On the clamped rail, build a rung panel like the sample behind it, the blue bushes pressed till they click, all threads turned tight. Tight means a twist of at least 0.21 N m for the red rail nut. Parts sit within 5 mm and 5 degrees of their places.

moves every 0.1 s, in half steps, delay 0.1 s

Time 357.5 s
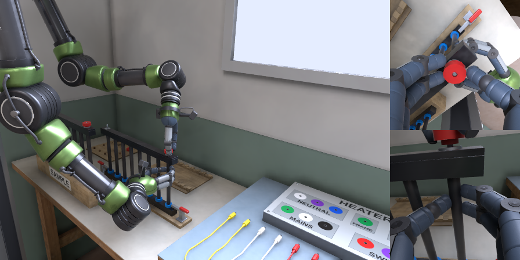C520 R482612458557500582582500443008t500488644i512513646m488513646e409545404 L484593459500600500507500400023t500522643i512481646m488481646e399539499

L498498499500372497500m500503499
L500498497500406497500m500503499
hold
L498498499498484499500t500499500m500504499
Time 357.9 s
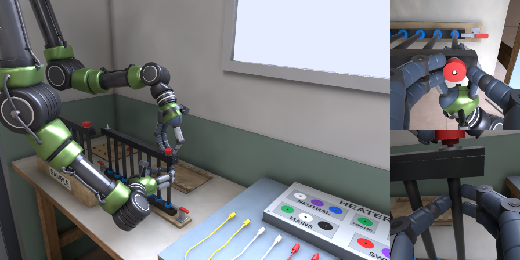C520 R482612458557500582582500443008t500488644i512513646m488513646e410545404 L484593459499600500574500433023t500521644i512481646m488482646e389542500

Lt500498500
Rt500521490i500480490m500481491 Lt500498500
Lt500502502i500498501m500500501
Lt500499502m500499501
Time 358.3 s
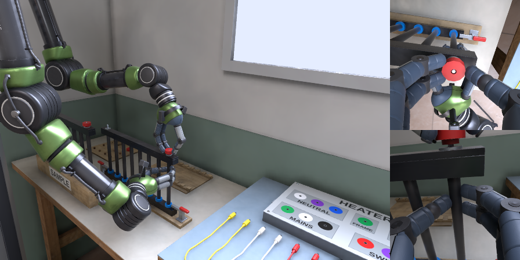C520 R482612458557500582582500443008t500489644i512513646m488513646e410545404 L484593459500600499579500438021t500520644i512481646m488482646e389542500

L496500499m500499501
L494502501t500496500m500499500
L494502501500502500500t500498500i500501500m500501500
L496502502502536501500t500493497i500507498m500507498
